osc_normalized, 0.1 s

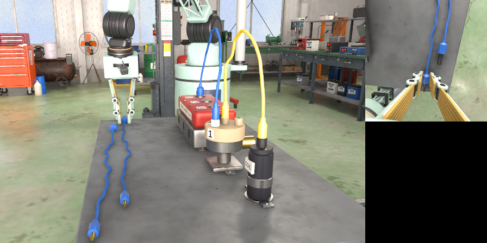R 464 -420 28, -17 1 -98, -3 -100 0, 22. Camera 1737 -433 331, -95 18 -25, 19 98 -1

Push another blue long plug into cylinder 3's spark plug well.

[0.006, -0.002, 0.043, 0.000, 0.000, 0.000, 0.99]
